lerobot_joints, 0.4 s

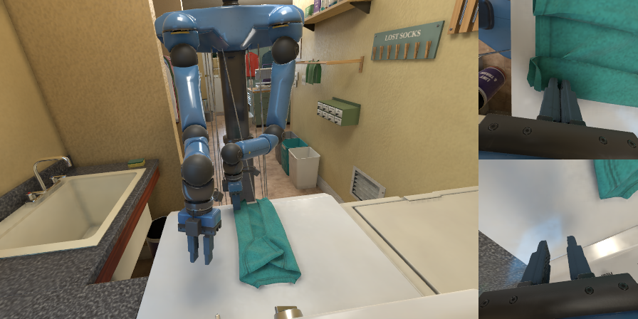R joints -5 35 65 -6 -87 25, 691 -184 1037, 24 -9 -97, 35 94 0, 28. L joints -43 10 91 0 -101 -47, 389 -70 960, 0 0 -100, 100 0 0, 6. Torso joints 844. Base. Camera 1113 -103 1478, -91 7 -40, 11 99 -7
{"right_j1.pos": -5.2, "right_j2.pos": 35.3, "right_j3.pos": 64.9, "right_j4.pos": -6.2, "right_j5.pos": -86.6, "right_j6.pos": 25.1, "right_grip.pos": 30, "left_j1.pos": -42.8, "left_j2.pos": 10.4, "left_j3.pos": 91.0, "left_j4.pos": -0.3, "left_j5.pos": -101.4, "left_j6.pos": -47.3, "left_grip.pos": 6, "t1.pos": 843.5, "forward.pos": 0.0, "left.pos": 0.0, "turn_left.pos": 0.0}

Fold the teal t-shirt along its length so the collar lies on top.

{"right_j1.pos": -5.2, "right_j2.pos": 35.3, "right_j3.pos": 64.9, "right_j4.pos": -6.2, "right_j5.pos": -86.6, "right_j6.pos": 25.1, "right_grip.pos": 30, "left_j1.pos": -42.3, "left_j2.pos": 10.5, "left_j3.pos": 90.3, "left_j4.pos": 1.1, "left_j5.pos": -101.5, "left_j6.pos": -47.5, "left_grip.pos": 14, "t1.pos": 843.5, "forward.pos": -0.1, "left.pos": 0.0, "turn_left.pos": 0.0}
